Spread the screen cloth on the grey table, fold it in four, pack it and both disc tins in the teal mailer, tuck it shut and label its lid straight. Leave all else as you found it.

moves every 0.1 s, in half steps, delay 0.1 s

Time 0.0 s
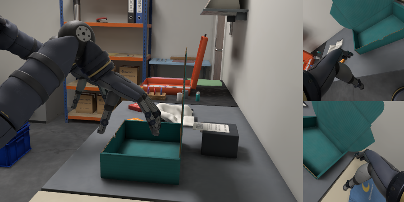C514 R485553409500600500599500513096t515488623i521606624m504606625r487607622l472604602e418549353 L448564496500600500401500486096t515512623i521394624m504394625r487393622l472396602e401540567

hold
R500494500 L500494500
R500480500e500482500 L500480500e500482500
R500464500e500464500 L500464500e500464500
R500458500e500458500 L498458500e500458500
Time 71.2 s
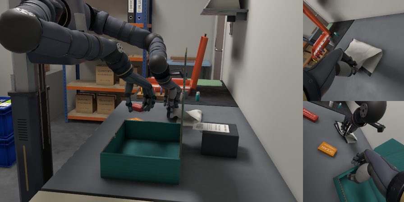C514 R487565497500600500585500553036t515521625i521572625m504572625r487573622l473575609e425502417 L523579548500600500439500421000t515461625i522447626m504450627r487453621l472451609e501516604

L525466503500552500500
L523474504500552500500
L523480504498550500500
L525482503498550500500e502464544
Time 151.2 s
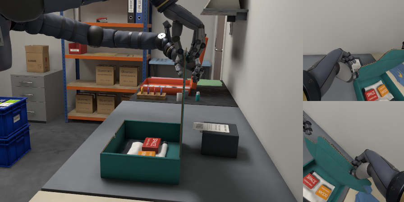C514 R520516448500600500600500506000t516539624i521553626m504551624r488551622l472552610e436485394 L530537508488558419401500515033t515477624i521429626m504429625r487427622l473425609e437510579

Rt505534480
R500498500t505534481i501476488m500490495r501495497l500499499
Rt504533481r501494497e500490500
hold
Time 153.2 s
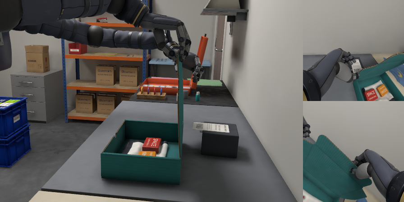C514 R515517448544590494590457508000t516541623i521553626m502551624r488549621l472550609e429492380 L530537508488558419401500515035t515478625i521428625m504428625r487427622l473425609e437509579

R484520503496500468500t502532481r501494497l501498500e489530484
R486524503496502468500e492530491
R488528502494502467500
R492530501494500467500t501532482i498475487l502497499
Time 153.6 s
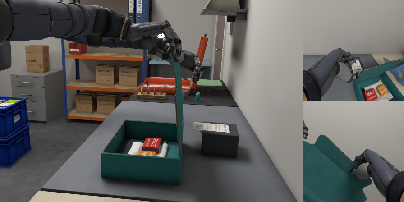C514 R511518449566575491575435510000t516542622i521554626m502551624r487549622l472550610e427498377 L529536508488558419401500515035t515478625i521428625m504428625r487427622l473425609e437509579

R494534501496500466500
R496538501496502466500
R498540500496502468500t505533480i498477488m502491495r501495498l501498499e493546507
R500544500496502468500e493544507
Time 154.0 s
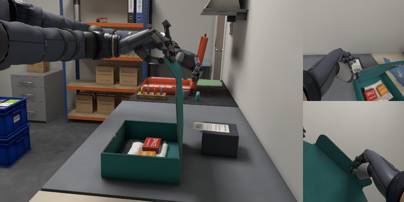C514 R509520449584554489555417513000t516542622i521554626m502551624r487549622l472550609e425507376 L529536508488558419401500515035t515478625i521428625m504428625r487427622l473425609e437509579

R502544500496502468500e494546511
R504544501494500469500e495544515
R506544501494500471500e497540519
R508542500496500470500e500536522
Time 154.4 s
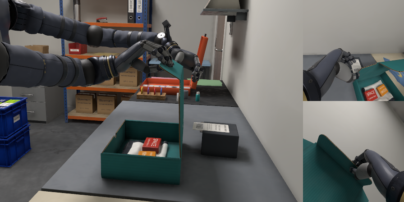C514 R508523449594532487534407516000t517543622i522555626m502552624r487549622l472549609e424513378 L529536508488558419401500515035t515478625i521428625m504428625r487427622l473425609e437509579

R516538501497500474500
R524534500496502478500
R528534499496502478500
R530534498496500480500
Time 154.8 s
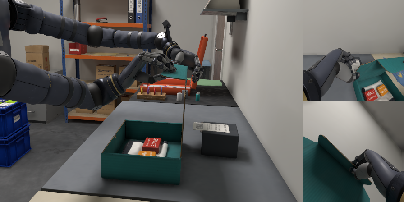C514 R512527448599508486511402519000t517542622i522555626m502552624r487549622l473548609e425521384 L529536508488558419401500515035t515478625i521428625m504428625r487427622l473425609e437510579

R530532498498500490500
R530530498
R530528498
R528526499
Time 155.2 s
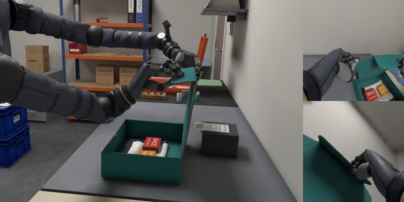C514 R518530448599501486504402519000t517542622i522555626m502552624r487548622l473548609e426523389 L529536508488558419401500515035t515478625i521428625m504428625r487427622l473425609e437509579

R508518500
R485506505e498494490
R474500505500500508500
R474496505500500510500t503535480m503491496r501496498
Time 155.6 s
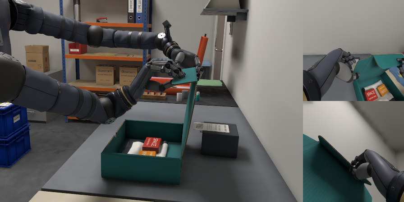C514 R515529448599503487505402520000t517541622i522555626m502551624r487548621l473548609e426522387 L530537508488558419401500515035t515478625i521428625m504428625r487427622l473425609e437509579

R476494504502502520500
R479492506503502526500
R487496505502500520500
hold
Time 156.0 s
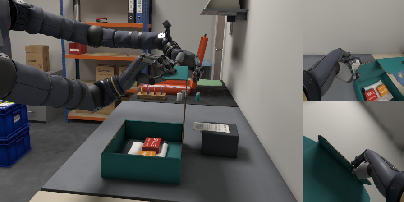C514 R510527449598516487518403518000t517541623i522554626m505552625r488548621l473548609e424520382 L530537508488558419401500515035t515478625i521428625m504428625r487427622l473425609e437509579

hold
hold
R502508502t501519491i498488495m500495497r500499499 L499500504
Rt500499500i500499500m500499500r500499500 L493500507500498500500
R500508502t500499500i500501500m500501500r500501500l500502500
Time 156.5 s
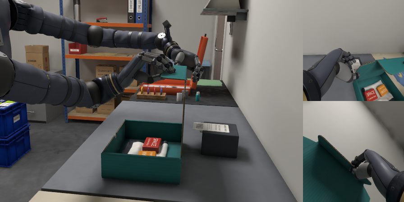C514 R510527449598516487518403518000t517541623i521555626m505552625r488548621l473548609e424520381 L530536508488558419401500515035t515478625i521428625m504428625r487427622l473425609e437509579

R500508500t500498500i501502500m500503500r500503500l500503500
R500508500t500497500i500503500m500504500r500505500l499504500
R496506501t500492500i500507499m500509500r500509500l499512501
R470504504t499484501i500517499m500518500r501517500l500518501
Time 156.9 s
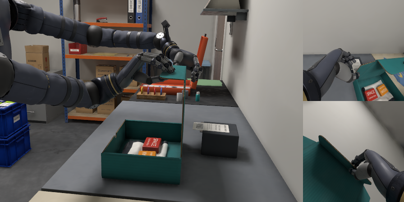C514 R509528449598517487519403518006t517537623i522560626m506557625r487553622l472552609e423520381 L529537508489558419401500514035t515478625i521428625m504428625r487427622l473425609e436509580

R445502502501500504500t498486501i499516498m499518499r501514500l500517501e488502482
R437498481508496513500i499512498m499510500r500510500l500509500e476492460
R445492455519492523500i499503499m499501500r500507500l500507499e461482434
R457490433529488533500i500497501r499505499e445470415
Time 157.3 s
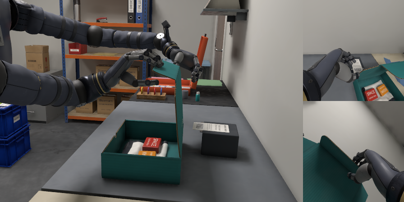C514 R499528449597522489523404515037t516523624i521576624m505574625r488569622l472570610e420520376 L529537509489558419401500514035t515478625i521428625m504428625r487427622l473425609e436509580

R470486418536484538500i500495501e431456405
R478486413538484540500r499500500e419446405
R478486413536484542500r500499500e410438413
R478486415536482542500
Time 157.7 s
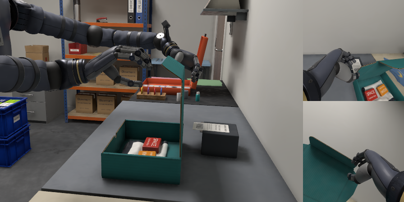C514 R490526430585551511552415493036t515522624i521572625m504572625r487573621l472574609e400507352 L529537508489558419401500514035t515478625i521428625m504428625r487427622l473425609e436509580

R482488416536482542500
R498498423536484542500
R518506434536484542500
R542516451536482542500
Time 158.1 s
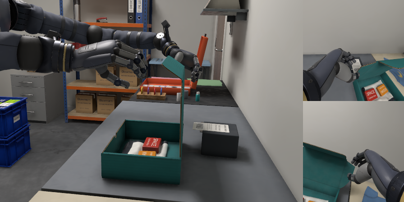C514 R487525415566567535575436481035t515522624i521572625m504572625r487573621l472574609e385499343 L529536508489558419401500514035t515478625i521428625m504428625r487427622l473425609e436509580

R559522467536482540500e530450507
R555520478530486531500e546440516 Le500500500
R544514484521492525500e547436522
R534514487518492521500
